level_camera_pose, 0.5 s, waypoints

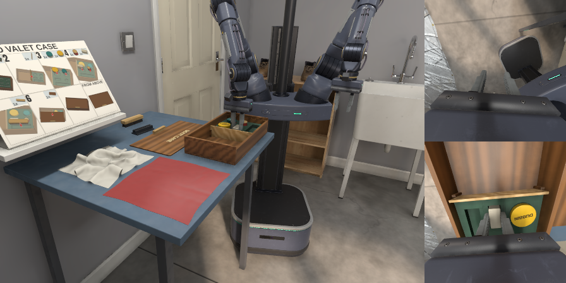R 110 396 1109, 0 100 0, -89 0 46, 24. L 556 320 1140, 0 100 0, -79 0 61, 39. Base. Camera 451, 0 39 92, 100 -1 0
R527599527500600500411500546024 L639580535500600500421500561039 B500500500

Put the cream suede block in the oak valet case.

R527599527500600500411500546034
